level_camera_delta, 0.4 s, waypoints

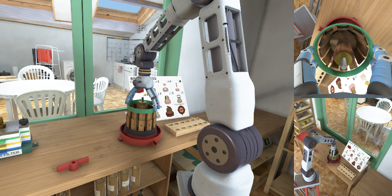R -4 265 791, 0 100 0, -89 0 46, 126, tips 19 -78 144, 18 80 143, -18 80 143, -18 -79 143. Camera 437, 2 28 96, 100 -7 0

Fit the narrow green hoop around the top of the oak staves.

R500521500499495500500t498540507i502443507m502441507r502558506
